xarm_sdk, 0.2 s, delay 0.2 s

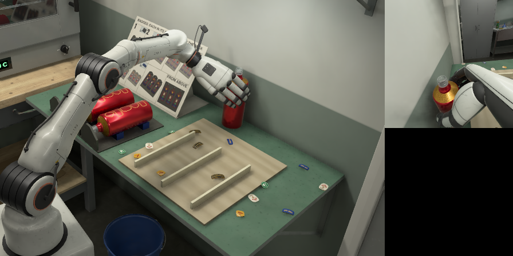R 900 148 157, 71 0 -70, 0 -100 0, 85, tips 22 13 177, 30 118 178, 6 119 178, -18 120 173, -39 120 155. Base. Camera -172 -921 949, 53 65 -55, 80 -60 7
arm.set_servo_cartesian([900.3, 148.2, 156.7, 180.0, -45.3, 0.2])
arm.set_gripper_position(527)
arm.move_thumb(21.6, 12.8, 176.8)
arm.move_index(29.6, 118.4, 178.1)
arm.move_middle(6.1, 118.9, 177.8)
arm.move_ring(-17.6, 119.6, 172.7)
arm.move_little(-39.0, 119.7, 155.1)
base.move(0.0, 0.0, 0.0)

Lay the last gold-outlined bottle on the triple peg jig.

arm.set_servo_cartesian([900.2, 148.3, 156.8, 180.0, -45.2, 0.2])
arm.set_gripper_position(490)
arm.move_thumb(21.6, 19.2, 176.8)
arm.move_index(29.7, 118.1, 178.1)
arm.move_middle(6.1, 118.7, 177.8)
arm.move_ring(-17.6, 111.4, 172.8)
arm.move_little(-39.0, 110.9, 155.1)
